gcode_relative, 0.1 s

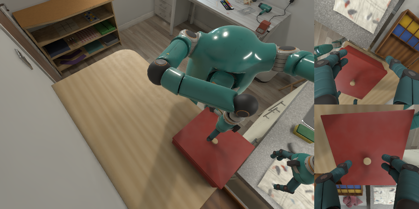R 426 -23 182, 3 -1 -100, -83 56 -4, 70, tips 0 -44 145, 12 43 146, -12 43 147. L 534 199 214, -1 1 -100, 99 -13 -1, 91, tips 0 55 145, 12 -53 147, -12 -53 147. Base. Camera 692 -230 799, -48 -11 -87, -24 97 1

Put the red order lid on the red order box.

T1 G91 G1 X-6.8 Y-7.7 Z6.3 A0.0 B0.3 C-0.3 S69.8
T2 G91 G1 X0.0 Y0.0 Z0.0 A0.0 B0.0 C0.0 S90.7
